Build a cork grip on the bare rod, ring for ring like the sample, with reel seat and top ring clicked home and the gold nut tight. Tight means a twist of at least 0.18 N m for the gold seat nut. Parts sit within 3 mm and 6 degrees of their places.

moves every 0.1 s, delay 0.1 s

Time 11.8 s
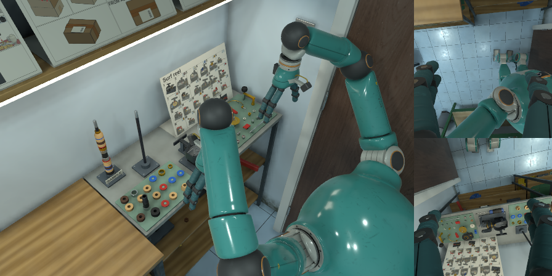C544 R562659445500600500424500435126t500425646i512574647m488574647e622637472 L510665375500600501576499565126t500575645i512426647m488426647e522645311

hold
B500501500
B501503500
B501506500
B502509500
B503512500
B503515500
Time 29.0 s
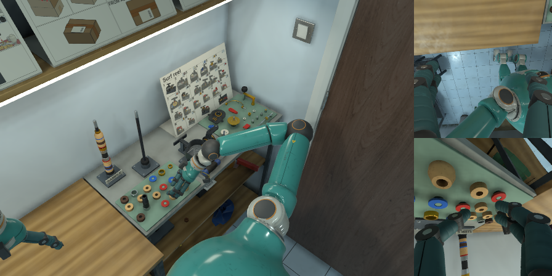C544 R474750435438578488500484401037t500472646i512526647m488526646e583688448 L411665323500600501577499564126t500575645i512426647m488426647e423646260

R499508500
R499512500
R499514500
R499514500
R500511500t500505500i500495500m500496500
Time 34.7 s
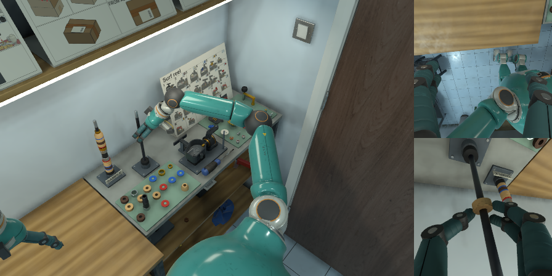C544 R441719474437578503474483405022t500479646i512521647m488516646e550685454 L411665323500600501577499564126t500575645i512426647m488426647e423645259

R500536500
R501535500
R500535500
R500533500
R500526500
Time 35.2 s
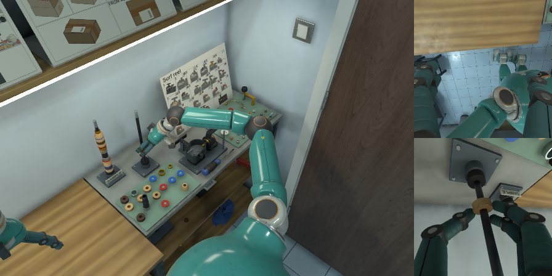C544 R441739475437578503474483405022t500480646i512521647m488516646e551692455 L411665323500600501577499564126t500575645i512426647m488426647e423645259

R501519500t500503499i500495499
R500511500t500501500i500498500
R500505500t500499500i500501500m500501500
Rt500498500i500502500m500503500
Rt500496500i500503500m500504500
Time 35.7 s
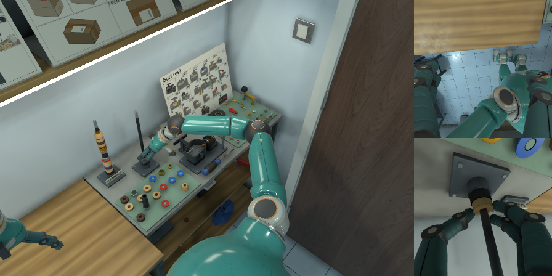C544 R441748475437578503474483405023t500479646i512522648m488517646e551696456 L411665323500600501577499564126t500575645i512426647m488426647e423645259

Rt500495500i500504500m500505500
Rt500495500m500506501
Ri500502499m500506500
Rm500504500
R504499500m500503500
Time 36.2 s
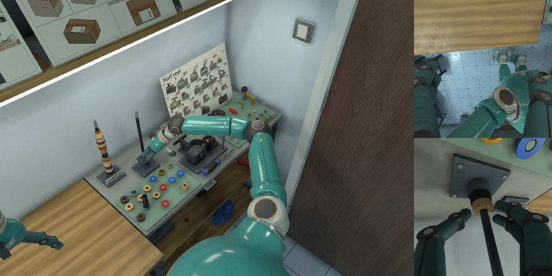C544 R441748475437578503474483405035t500473646i512526647m488523646e551696456 L411665323500600501577499564126t500575645i512426647m488426647e423645259

R511499499e511494499
R520499497
R528497495
R524499486500495500500
R512501475500489500500
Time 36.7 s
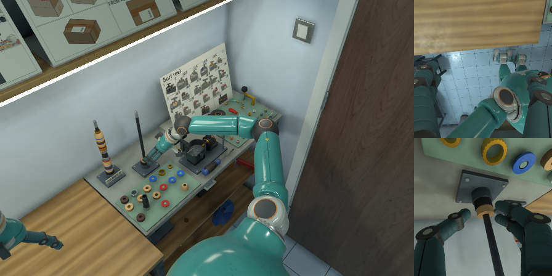C544 R449748473437578504474483405037t500472646i512526647m488526646e559694455 L411665323500600501577499564126t500575645i512426647m488426647e423645259

R501503469500485500500
R496504467500483500500
R496504472499485500500
R497502481499490500500
R499501490500495500500
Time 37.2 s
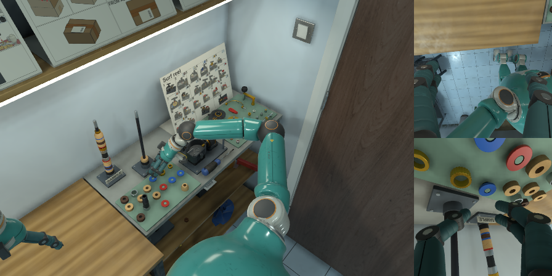C544 R452749458438578488499484401037t500472646i512526647m488526646e562696455 L411665323500600501577499564126t500575645i512426647m488426647e423645259

R500501496500498500500
R500500500
hold
hold
R500503500
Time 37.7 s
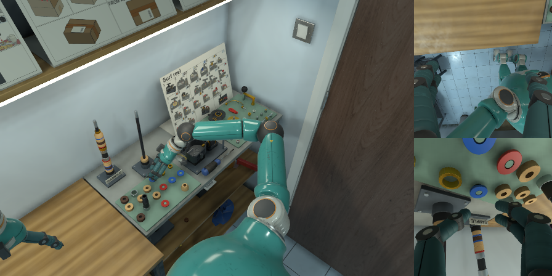C544 R452749455439578484504483401037t500472646i512526647m488526646e561696455 L411665323500600501577499564126t500575645i512426647m488426647e423645259

R499506500e499498500
R499511500
R499513501
R500515501
R500513500t500503500i500498500m500499501
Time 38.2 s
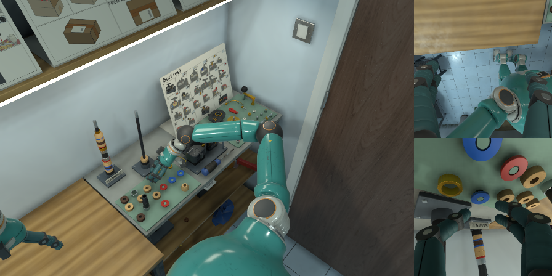C544 R451754455439578484504483401037t500472646i512526647m488526646e561697455 L411665323500600501577499564126t500575645i512426647m488426647e423645259

R500509500t500506500i500495500m500496501
R500505500
R500502500t500505500i500495500m500495500
Rt500503499i500498500m500498499
Rt500507498i500496499m500496499
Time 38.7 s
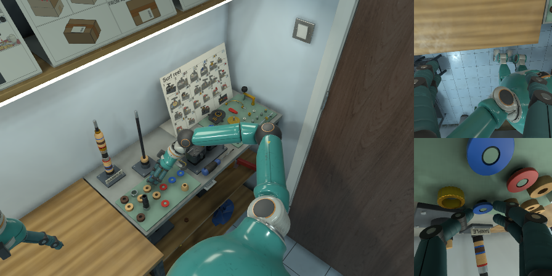C544 R451758455439577485504484401028t500477646i512522647m488522647e560699455 L411665323500600501577499564126t500575645i512426647m488426647e423645259

Rt500506498
Ri500495498m500497499
R500496500
R500491500m500498500
R500481500500501500500m500499500
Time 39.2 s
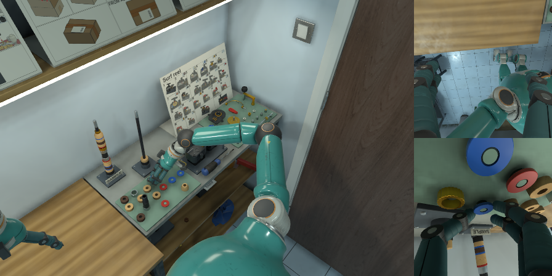C544 R451757455439578484504483401023t500480645i512522646m488518646e560699455 L411665323500600501577499564126t500575645i512426647m488426647e423645259

R500471501500502500500i500494499
R501461504500503500500
R501453508500504500500e503479497 Le501500500
R502448510500505500500e503476496
R502447510500505500500
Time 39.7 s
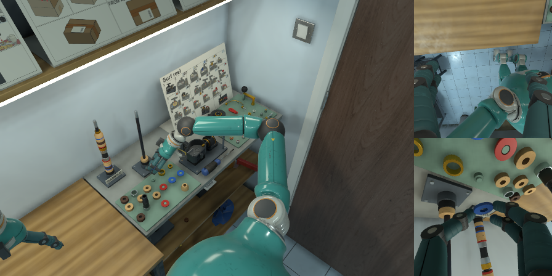C544 R452740457438578487499483401023t500480645i512522647m488518646e562692454 L411665323500600501577499564126t500575645i512426647m488426647e423645259

R502447510500505500500
R502448510500504500500
R502447510500504500500
R502447510500505500500e492479496
R502447510500505500500
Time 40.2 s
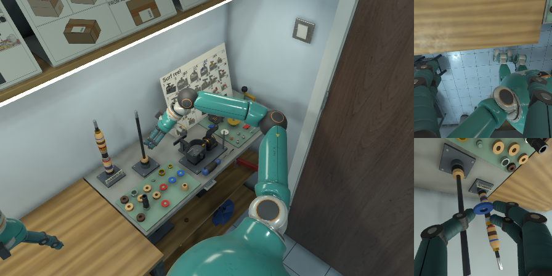C544 R453710463437578493491484402023t500480645i512522647m488518646e561682453 L411665323500600501577499564126t500575645i512426647m488426647e423645259

R501447510500505500500
R497455511500504499500
R491462513
R482475514500501500500
R475488515e468491496
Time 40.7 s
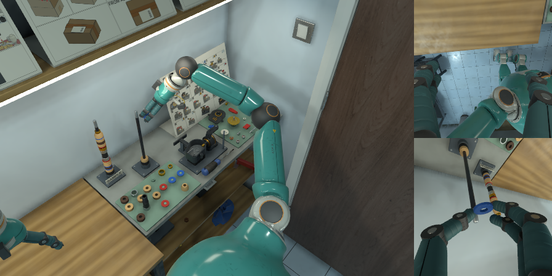C544 R452684469438578497484483403023t500480645i512522647m488518646e552672450 L411665323500600501577499564126t500575645i512426647m488426647e423645259

R476497512t500505499i500493498m500499500
R483500508t500504499i500494498
R491501505
R497501502
hold
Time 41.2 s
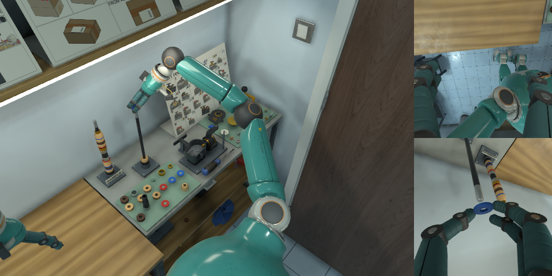C544 R441681474437578497483483403022t500480645i512522647m488517646e539670449 L411665323500600501577499564126t500575645i512426647m488426647e423645259

hold
R500503501499500500500
R500506502497500500500
R500508501
R500508500
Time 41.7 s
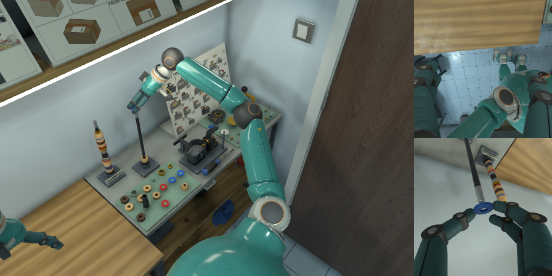C544 R441682475437578496483481403022t500480645i512522646m488517646e539671449 L411665323500600501577499564126t500575645i512426647m488426647e423645259

R500508500
R500508500
R500512500
R500518500
R500525500
